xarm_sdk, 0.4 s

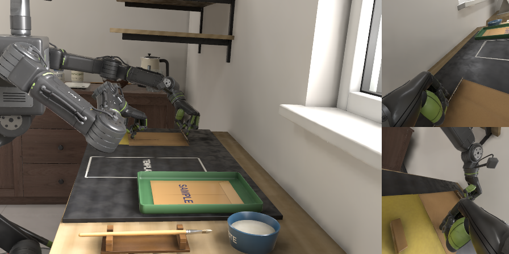R 406 13 29, 16 9 -98, 85 50 18, 0, tips 21 44 80, 19 37 119, 6 43 74, -10 40 66, -22 39 60. L 605 20 38, -13 -32 -94, -76 64 -12, 0, tips 21 -44 80, 17 -48 125, 6 -44 74, -10 -40 66, -22 -39 60. Base. Camera 217 -1454 413, 26 94 -22, 97 -25 6
right.set_servo_cartesian([405.7, 13.4, 28.7, 169.8, 0.3, 120.4])
right.set_gripper_position(0)
right.move_thumb(21.0, 44.3, 80.2)
right.move_index(19.4, 36.8, 118.8)
right.move_middle(6.1, 43.5, 74.4)
right.move_ring(-9.7, 40.2, 66.4)
right.move_little(-22.2, 38.7, 59.8)
left.set_servo_cartesian([605.4, 19.6, 37.6, -172.8, -18.9, -132.5])
left.set_gripper_position(0)
left.move_thumb(20.9, -43.8, 80.3)
left.move_index(17.4, -48.3, 124.7)
left.move_middle(5.8, -43.8, 73.9)
left.move_ring(-10.3, -40.4, 66.1)
left.move_little(-22.0, -38.6, 59.7)
base.move(0.0, 0.0, 0.0)

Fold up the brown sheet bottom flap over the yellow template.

right.set_servo_cartesian([406.0, 11.3, 17.9, 170.3, 0.8, 120.2])
right.move_thumb(20.9, 44.6, 80.5)
right.move_index(14.4, 50.5, 124.7)
right.move_middle(6.1, 43.5, 74.3)
right.move_ring(-9.7, 40.2, 66.3)
right.move_little(-22.5, 38.9, 60.2)
left.set_servo_cartesian([594.2, 21.7, 29.6, -170.5, -14.5, -148.4])
left.move_thumb(21.5, -44.7, 80.5)
left.move_index(16.5, -48.7, 124.8)
left.move_middle(6.1, -43.5, 74.6)
left.move_ring(-10.3, -40.4, 66.0)
left.move_little(-21.9, -38.1, 60.4)
